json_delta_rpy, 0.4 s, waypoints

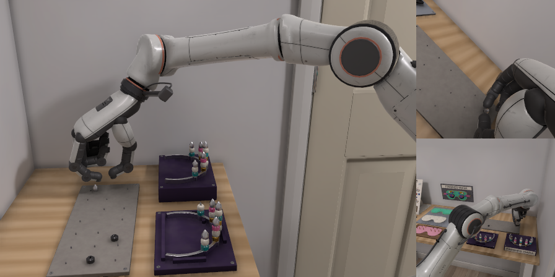R 640 -481 32, -1 1 -100, 100 -1 -1, 2, tips 24 49 154, 27 84 156, 8 62 105, -14 57 93, -30 55 84. Base. Camera 737 351 440, -35 -87 -36, -93 37 1

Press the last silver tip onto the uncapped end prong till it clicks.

{"arm": {"position": {"x": 14.7, "y": -18.5, "z": -10.8}, "rotation": {"roll": -0.8, "pitch": -0.7, "yaw": -0.4}, "thumb": {"thumb_x": 0.1, "thumb_y": 0.1, "thumb_z": 0.0}, "index": {"index_x": -0.6, "index_y": -0.3, "index_z": -0.3}, "middle": {"middle_x": 0.4, "middle_y": 0.3, "middle_z": -0.3}, "ring": {"ring_x": -0.1, "ring_y": 0.2, "ring_z": -0.4}, "little": {"little_x": 0.4, "little_y": -0.1, "little_z": -0.1}}, "base": {"forward": 0.2, "left": 0.0, "turn_left": 0.0}}
